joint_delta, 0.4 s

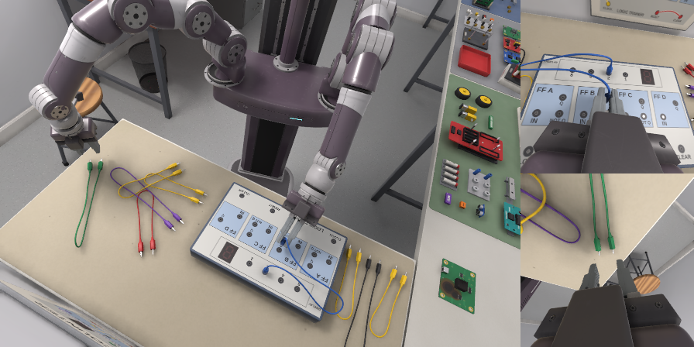R joints 40 42 16 76 -12 51 -57, 391 -513 68, -16 -7 -98, 41 -91 -1, 35. L joints -5 -9 85 67 137 18 -149, 547 95 101, 72 -28 -63, -36 -93 0, 11. Torso joints 710. Base. Camera 841 -3 806, -56 0 -83, -18 97 12

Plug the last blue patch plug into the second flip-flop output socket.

R500501500500500500500500 L499523501476503500498489 B500500500
